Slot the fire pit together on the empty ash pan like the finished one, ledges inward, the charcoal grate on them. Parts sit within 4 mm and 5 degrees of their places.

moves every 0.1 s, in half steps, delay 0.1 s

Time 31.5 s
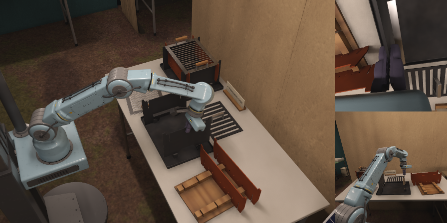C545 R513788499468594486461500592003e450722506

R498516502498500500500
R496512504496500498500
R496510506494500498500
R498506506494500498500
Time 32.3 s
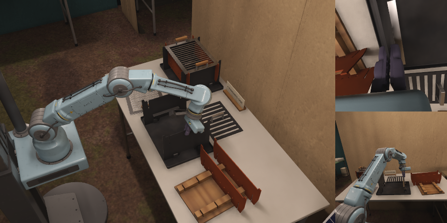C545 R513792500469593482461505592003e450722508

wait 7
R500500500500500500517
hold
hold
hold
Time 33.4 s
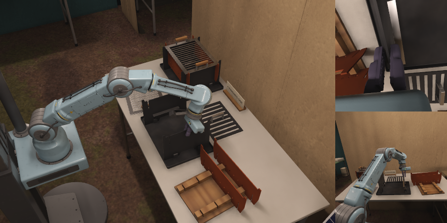C545 R513792500469593482461504592015e450722508

R498498500
R498490504
R498476504
R502452502
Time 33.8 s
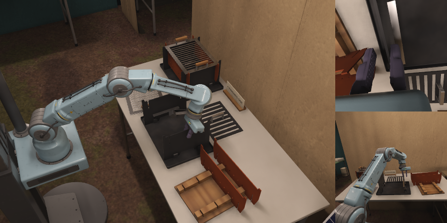C545 R512791501469593482460504592023e449721509

R506434492500496500500
R509434477498482504500
R510448463498470506500
R514460459496466506500
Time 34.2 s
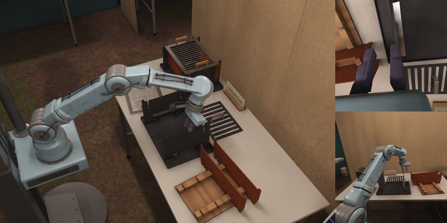C545 R513779499469593480456505589023e448720508

R514470459496464506500
R518480461496464508500
R522482459494464506500
R524484459494464506500
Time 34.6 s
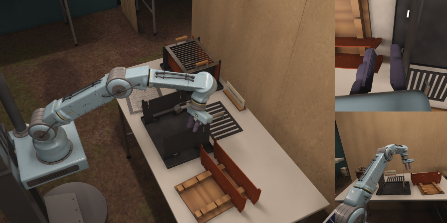C545 R517772490471591470433503574023e450722506

R524488459494462506500
R525494456494462504500
R526496458494464504500
R528498458494464504500
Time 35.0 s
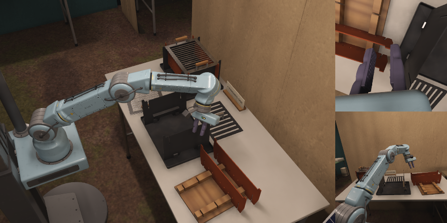C545 R522770481477588459415503553023e452726504

R530502458492464504500
R530504460492464502500
R530508460494464502500
R530512460494464502500
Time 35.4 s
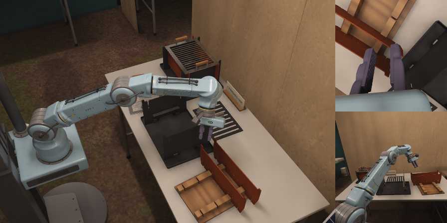C545 R528770472486586450404501528023e454728502

R528512462492464500500
R528516464492464500500
R530518464492464500500
R530522466492464498500
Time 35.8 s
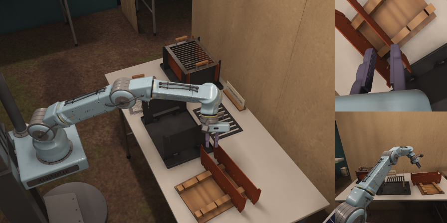C545 R534773464499583444400500501023e453728498

R528524470492464498500
R526526468492462498500
R524532473492464498500
R523538475494466498500
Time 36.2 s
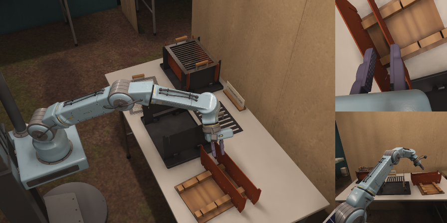C545 R541778457516579441404499474023e452726494

R521542479494468498500
R513540485496478498500
R508532494498490498500
R504520496500496498500
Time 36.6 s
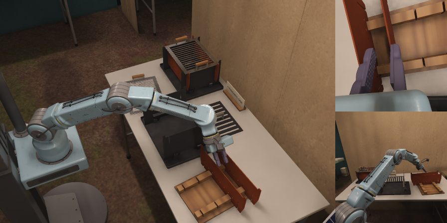C545 R545786452529577443412499453023e451726490

hold
hold
R500500500
hold
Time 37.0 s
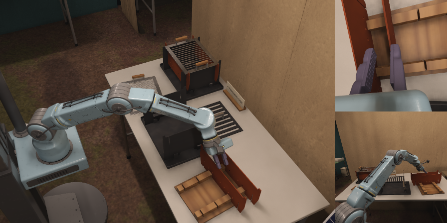C545 R545789452531576443412500452023e452726489

hold
R502510498
R504524494
R507534490498500502500
R507538488
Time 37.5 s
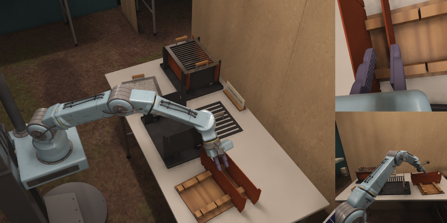C545 R546792451531576443412499452023e452728489

R508538492
R506530494
R504518498
R502506498
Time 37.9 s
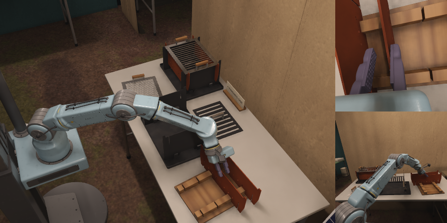C545 R547800449530576443412498452023e455734488

hold
hold
R500500502500498500477
hold
